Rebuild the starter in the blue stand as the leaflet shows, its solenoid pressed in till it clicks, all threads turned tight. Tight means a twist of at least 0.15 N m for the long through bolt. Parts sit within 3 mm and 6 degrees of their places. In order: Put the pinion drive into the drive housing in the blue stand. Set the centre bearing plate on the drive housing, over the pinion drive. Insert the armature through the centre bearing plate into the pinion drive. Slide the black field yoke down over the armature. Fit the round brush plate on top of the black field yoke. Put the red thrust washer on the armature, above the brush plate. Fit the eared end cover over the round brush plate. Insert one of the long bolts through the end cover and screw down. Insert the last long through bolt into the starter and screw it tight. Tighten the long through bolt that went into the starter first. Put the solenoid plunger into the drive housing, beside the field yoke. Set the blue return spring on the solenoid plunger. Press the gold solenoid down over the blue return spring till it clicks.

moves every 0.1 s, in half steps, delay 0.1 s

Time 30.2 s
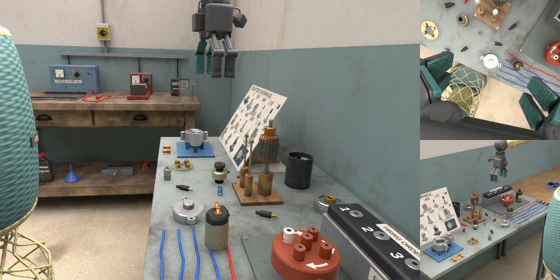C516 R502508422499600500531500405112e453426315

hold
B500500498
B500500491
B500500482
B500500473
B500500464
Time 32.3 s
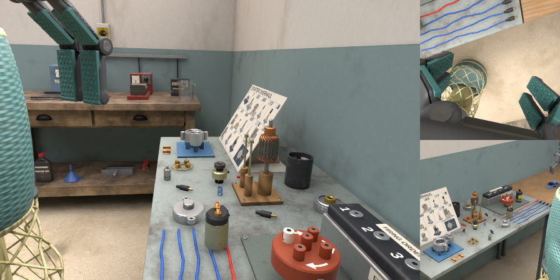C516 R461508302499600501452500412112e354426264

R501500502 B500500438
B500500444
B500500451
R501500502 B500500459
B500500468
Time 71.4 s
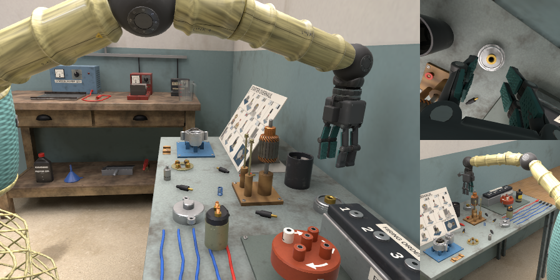C516 R582559425499600500536500407051e472475386

R498578501e512532501
R497560503
R497538503
R500516502
hold
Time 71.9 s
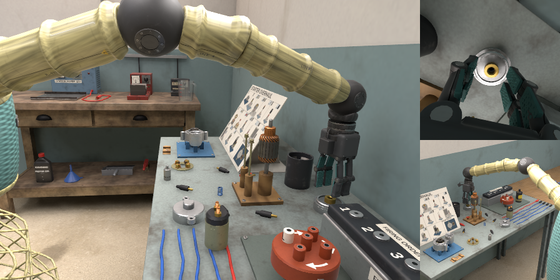C516 R582578425499600500536500407051e474483387

hold
R498498501
R498500500
R499512498
R501522496
R500522498498500500500
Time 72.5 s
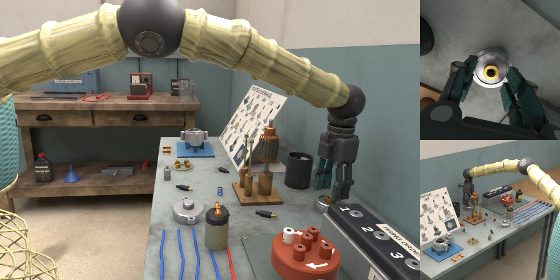C516 R582581425499600500536500407051e474484387

R500516500
hold
hold
R498498501500500500460
R498500501500500500460
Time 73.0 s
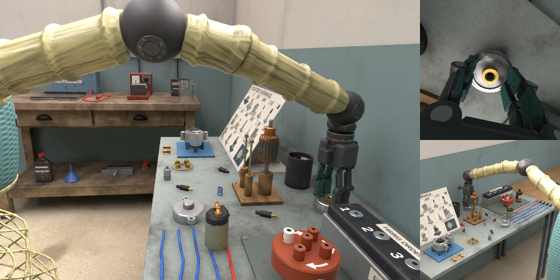C516 R582584425500600499536499407050e475485388

R500498500500500500460
R500498500500500500465
hold
hold
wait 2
R498474501
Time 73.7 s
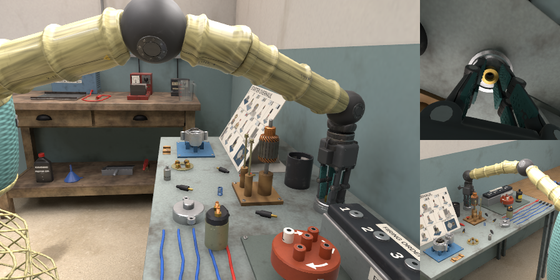C516 R582584425499600499536499407024e475486388

R498446501
R498414500
R498394501e486462490
R500386502
R498388500
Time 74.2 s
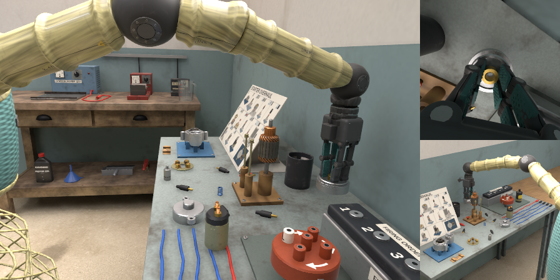C516 R582565425500600499536499407024e473478386

R497388503
R494388509
R485398519
R474416531e483460504
R464436545
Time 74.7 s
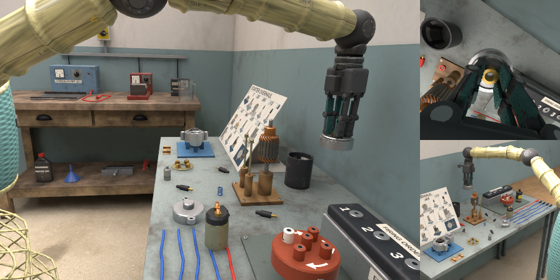C516 R581537427500600499536500407024e468467388

R453456556
R443478572
R434492582e479462503
R429502587e482466506
R429508587e483468510
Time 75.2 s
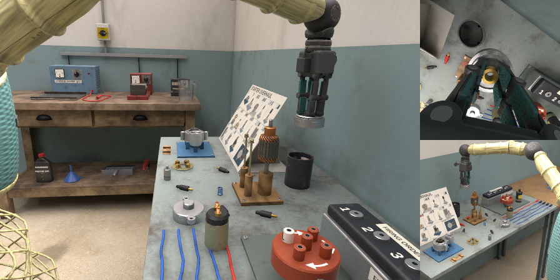C516 R566530446500600499536499407024e462455388

R429510587e485472517
R431508588
R431508586
R429510587
R429508587e488480532
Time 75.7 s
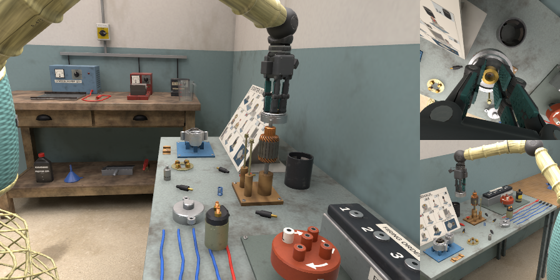C516 R548533469500600499536499407024e458447394

R429508585e490484532
R431510586e490482539
R431510586e489482545
R431510588e488482548
R431510586e487484550
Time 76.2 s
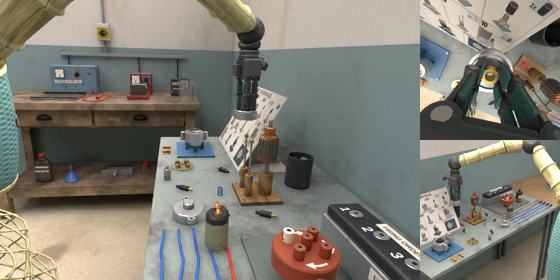C516 R529536492500600499536499407024e454441404

R431510586e487486552
R429510585e486488554
R429508585e486488556
R431508586e485490560
R431510586e482492562
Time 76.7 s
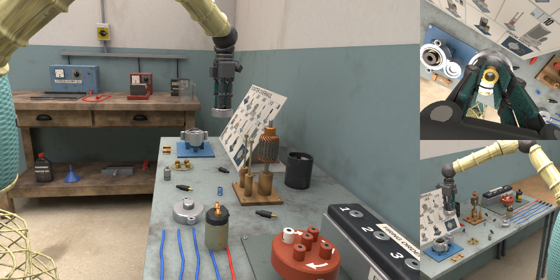C516 R510539516500600499535499407024e450437420

R431510586e482494564
R431510586e482496564
R432510582
R440520574
R449532563
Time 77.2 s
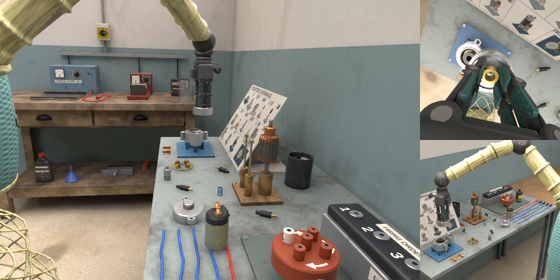C516 R492543538500600499536499407024e445436438

R464550547e499520543
R476558529e509526531
R488552514
R495538503
R498518500
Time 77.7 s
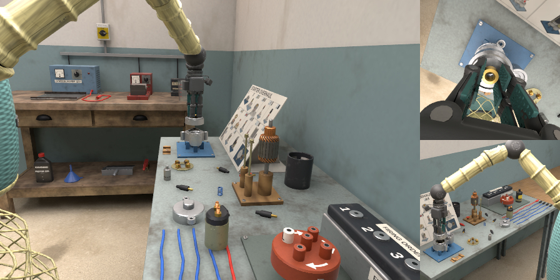C516 R485556548500600499536499407024e445440449

R498506500
hold
hold
R500510500
R502522499
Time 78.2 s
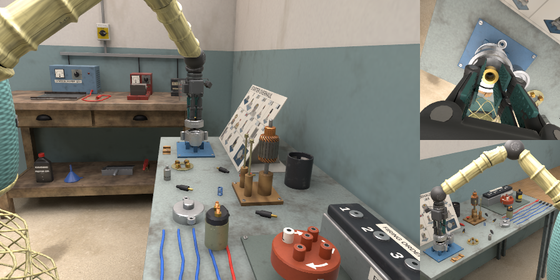C516 R484558548500600499536499407024e445441450

R502524500
R500518500
R498512500
R498510500
R500506500
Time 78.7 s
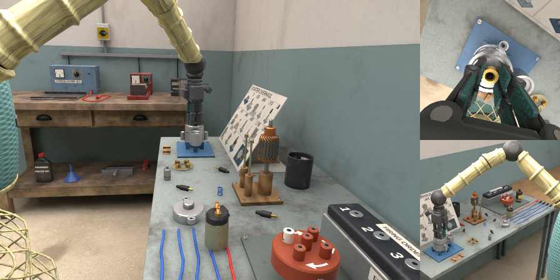C516 R485564548500600499536499407024e446444452

hold
hold
hold
R500500500500500500518
hold
hold
